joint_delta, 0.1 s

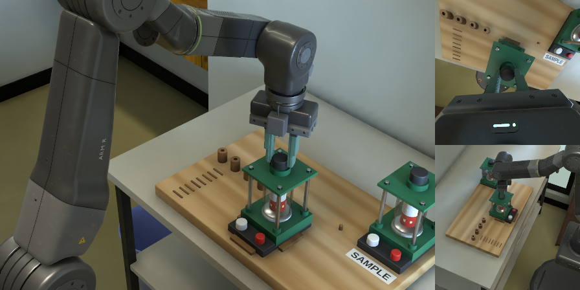R joints -7 30 84 0 66 162, 548 -7 200, 0 0 -100, 43 -90 0, 31. Torso joints 457. Base. Camera -182 -663 946, 53 60 -59, 75 -66 0

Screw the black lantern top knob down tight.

R500500501500500501515 B500500500
